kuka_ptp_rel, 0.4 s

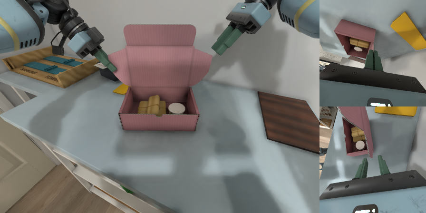R joints 140 19 -71 32 112 -106 -65, 665 -184 209, -2 55 -84, 100 1 -2, 30. L joints 143 27 -99 51 -44 85 -63, 660 158 149, -1 -59 -81, 100 1 -2, 2. Torso joints 301. Base. Head 0 40. Camera 231 0 332, 77 0 -64, 0 -100 0

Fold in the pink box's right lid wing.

R: PTP_REL {A1 -4.94, A2 5.72, A3 1.16, A4 16.37, A5 -0.16, A6 6.99, A7 10.48}
L: PTP_REL {A1 -0.09, A2 -0.12, A3 0.01, A4 -0.32, A5 0.08, A6 0.19, A7 -0.04}
L: GRIP(3.0)
